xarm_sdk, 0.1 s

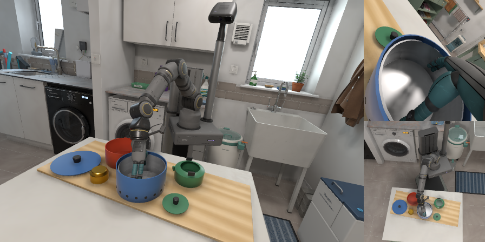R 540 -275 50, -2 7 -100, 99 -16 -3, 81, tips 13 -21 98, 18 99 99, 4 100 99. Camera 1037 -278 422, -92 22 -33, 19 97 12
arm.set_servo_cartesian([540.4, -275.3, 49.7, -178.4, -3.9, 80.4])
arm.set_gripper_position(850)
arm.move_thumb(13.0, -20.9, 97.9)
arm.move_index(18.0, 98.8, 98.5)
arm.move_middle(3.9, 99.7, 99.3)

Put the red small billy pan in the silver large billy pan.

arm.set_servo_cartesian([540.2, -275.4, 81.4, -178.4, -3.9, 80.4])
arm.move_thumb(13.0, -4.9, 102.9)
arm.move_index(17.0, 87.8, 102.5)
arm.move_middle(3.9, 93.7, 100.3)
